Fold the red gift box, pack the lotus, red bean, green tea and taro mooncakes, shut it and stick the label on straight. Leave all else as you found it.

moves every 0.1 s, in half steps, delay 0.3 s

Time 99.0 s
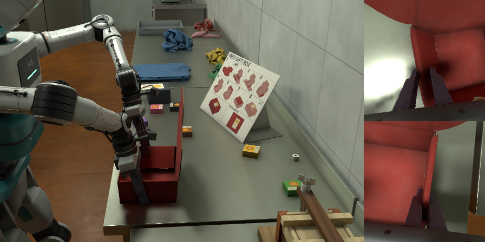C523 R469685524525597500502500400009e430581464 L468672580525596485499485401026e424577655

R500506500500500500500 L500546500505498502470
R500504500 L499520509
R501496502 L497502519
R501472502 L498498516
R503442501
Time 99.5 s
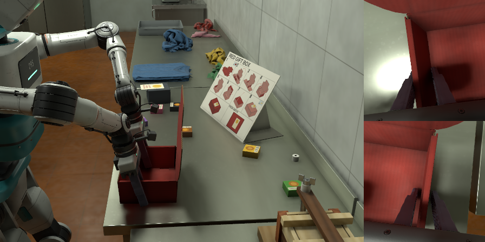C523 R469685524525597501502500400030e430581464 L468683579525597501503500400032e430581641

R500418500
R500406500500500500497
R503420507502500504500
R506444515505500507500 L500502500
R515468535514498513485 L500510500e501498493
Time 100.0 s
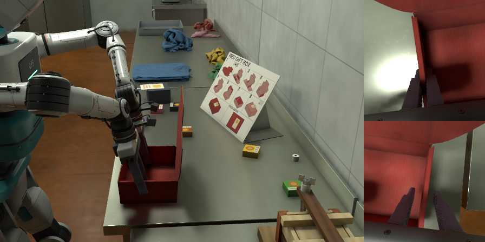C523 R470674524525597501502500400042e428575461 L468683582524597501503500400009e429580643

R523482555523496518471 L500520500
R528490566527496523500 L500530500
R528490571529496522490 L500538500500500500507
R527494580528496521500 L500540500
R525498589529496516500e527534543 L498534501499500503505
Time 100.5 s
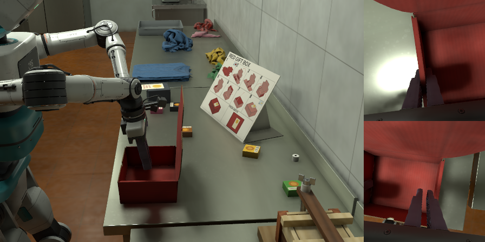C523 R473658534514598514503514401010e427572461 L468683582524597501503500400009e430580642

R515506598525498509500e523526544
R509510603522500501500
R505512604522500500500
R506512602522500500500
R506516586517502499500
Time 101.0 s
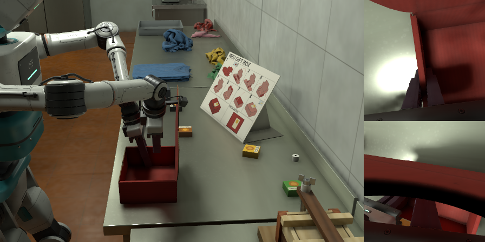C523 R478658558499592538502538408000e434580472 L468685582525597501503500400009e430581641

R505520568513502501500
R503534538509500501500
R501546513
R500544500
R499538498
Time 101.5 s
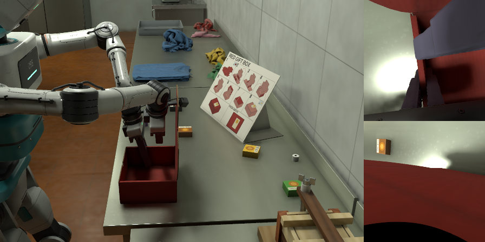C523 R478662581498585552502552415000e438589485 L468685582525597501503500400009e430581642

R498548494
R497560493
R495560493
hold
hold
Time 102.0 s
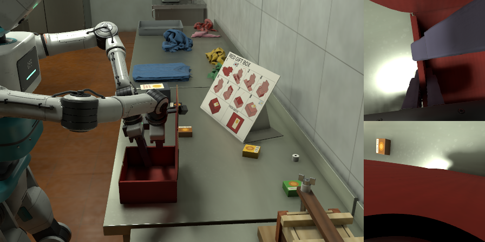C523 R478666582500583556502556417000e438594485 L468685582525597500503500400009e430581642

hold
hold
R498532494e504492514 L500514500501500502533
R500504494 L502508499
R501478491 L502506499500500500500
R503458481493500499510 L503500501
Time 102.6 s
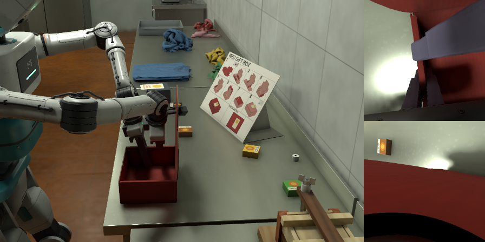C523 R478666582499582557502557418000e438595484 L468685582525597500503499400009e430581642

R502460454490500496507 L500474500
R498478423487500495508 L502440499
R494486405485500495500 L500412500
R496488398484500498500 L500402500e483444516
R498488397486500497500 L500422511e483452516
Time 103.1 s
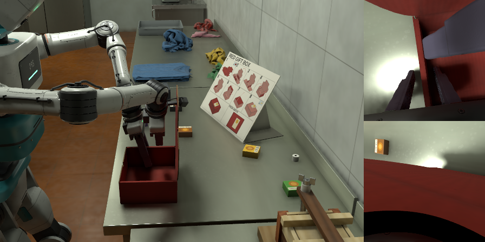C523 R479659575500587550503550413010e438588481 L469681582525597500503499400042e429580643

R497492395490500496500 L500454526501500502503
R499496394491500495500e460484432 L500480556
R501496395492500497500e462490440 L501494584501500502506
R500496398492500497500e457498440 L501500604
R499496396493500494494e454498441 L501500610501500502503
